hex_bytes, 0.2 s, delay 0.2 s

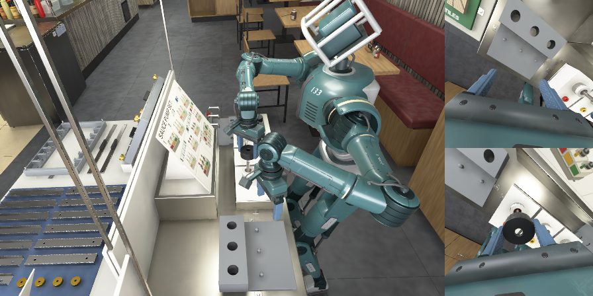R 56 668 837, 1 100 0, -76 0 65, 57. L 98 662 581, 0 100 -1, -34 1 94, 90. Base. Camera 913, -4 61 79, 100 6 0

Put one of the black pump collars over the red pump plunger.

8017FB80A80080080090C8008008008008008002E3800800800
